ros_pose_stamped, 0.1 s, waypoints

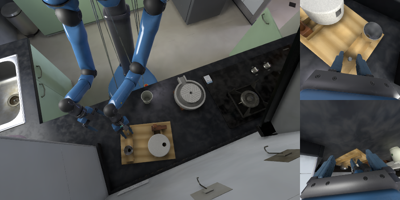R 559 -207 100, 32 48 -82, -83 56 0, 94. L 653 -48 50, 51 25 -82, 44 -90 0, 40. Base. Camera 786 73 1036, -32 5 -95, 17 99 0
right_pose: {position: {x: 0.5594, y: -0.2068, z: 0.1002}, orientation: {x: -0.449, y: 0.842, z: 0.142, w: 0.265}}
right_gripper: {position: 0.0940}
left_pose: {position: {x: 0.6528, y: -0.0478, z: 0.0501}, orientation: {x: -0.930, y: -0.216, z: -0.291, w: 0.067}}
left_gripper: {position: 0.0397}
base: {forward: 0.0000, left: 0.0000, turn_left: 0.000}

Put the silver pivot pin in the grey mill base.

right_pose: {position: {x: 0.5597, y: -0.2069, z: 0.1004}, orientation: {x: -0.449, y: 0.842, z: 0.142, w: 0.265}}
left_pose: {position: {x: 0.6525, y: -0.0478, z: 0.0499}, orientation: {x: -0.929, y: -0.215, z: -0.292, w: 0.071}}
left_gripper: {position: 0.0000}
base: {forward: -0.0002, left: 0.0004, turn_left: 0.000}
